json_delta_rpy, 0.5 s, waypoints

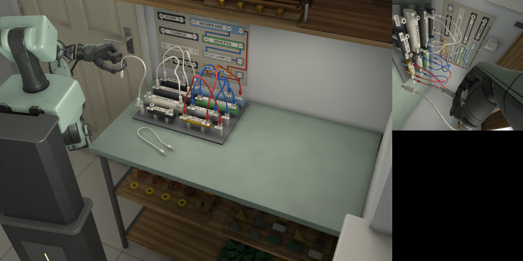R 546 -18 365, -33 -89 -31, 94 -34 -1, 0, tips 23 45 130, 25 63 131, 8 54 76, -13 52 67. Base. Camera -783 -624 1249, 74 18 -65, 21 -98 -4

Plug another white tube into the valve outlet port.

{"arm": {"position": {"x": 13.7, "y": -3.2, "z": -7.0}, "rotation": {"roll": 0.0, "pitch": -0.3, "yaw": 0.0}, "grip": 0.01, "thumb": {"thumb_x": 0.9, "thumb_y": 12.9, "thumb_z": -7.0}, "index": {"index_x": 2.2, "index_y": -11.3, "index_z": -7.2}, "middle": {"middle_x": 0.0, "middle_y": 0.0, "middle_z": 0.1}, "ring": {"ring_x": 0.0, "ring_y": 0.0, "ring_z": -0.1}}, "base": {"forward": 0.2, "left": 0.0, "turn_left": 0.0}}
